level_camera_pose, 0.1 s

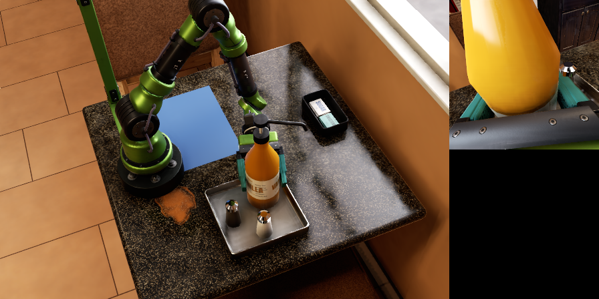R 17 1092 802, 8 27 -96, -100 0 -9, 84. Camera 1928, -5 77 64, 100 7 0
R504773450508527404400500491084

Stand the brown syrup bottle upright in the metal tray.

R504774450508527404400500491094
